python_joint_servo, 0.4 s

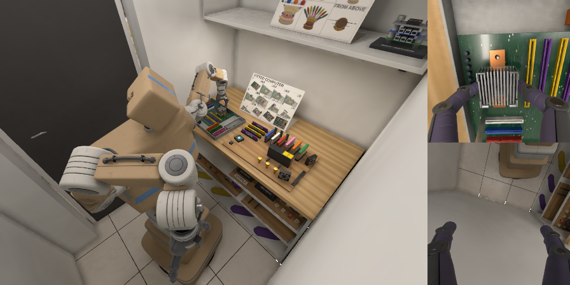R joints 152 4 -146 69 -85 71 35, 404 -242 379, 0 0 -100, 0 100 0, 126, tips 0 -74 146, 0 74 147. L joints 53 123 -116 67 -37 40 122, -105 746 54, 1 0 -100, -30 -96 0, 49, tips 0 33 146, 0 -33 146. Torso joints 480. Base. Camera 560 -347 953, -40 59 -70, 84 54 -3
right.servo_j([2.661, 0.064, -2.544, 1.201, -1.477, 1.247, 0.614])
right.gripper.move(0.126)
right.move_thumb(0.000, -0.074, 0.146)
right.move_index(0.000, 0.074, 0.147)
left.servo_j([0.917, 2.147, -2.022, 1.167, -0.640, 0.692, 2.124])
left.gripper.move(0.049)
left.move_thumb(0.000, 0.033, 0.146)
left.move_index(0.000, -0.033, 0.146)
torso.move(0.480)
base.move(0.000, 0.000, 0.000)

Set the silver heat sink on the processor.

right.servo_j([2.661, 0.064, -2.544, 1.202, -1.477, 1.246, 0.614])
left.servo_j([0.942, 2.136, -2.048, 1.159, -0.633, 0.682, 2.126])
left.gripper.move(0.035)
left.move_thumb(0.000, 0.007, 0.138)
left.move_index(0.000, 0.004, 0.133)
